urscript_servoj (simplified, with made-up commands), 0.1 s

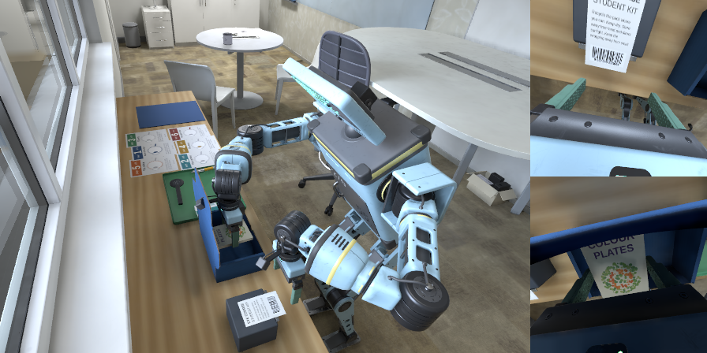R joints 119 1 -82 66 86 -97 62, 561 37 116, -1 0 -100, 4 -100 0, 90. L joints 117 56 -80 115 91 -97 59, 467 268 116, 0 0 -100, 0 -100 0, 110. Torso joints 361. Base. Camera 760 774 899, -31 -74 -59, -93 36 5
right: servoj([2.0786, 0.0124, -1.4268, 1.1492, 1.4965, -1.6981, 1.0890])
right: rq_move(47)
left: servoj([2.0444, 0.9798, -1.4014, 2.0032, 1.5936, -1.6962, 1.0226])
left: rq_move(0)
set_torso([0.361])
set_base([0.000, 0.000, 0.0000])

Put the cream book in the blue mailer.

right: servoj([2.0805, -0.0214, -1.4268, 1.1088, 1.4854, -1.6923, 1.1164])
right: rq_move(63)
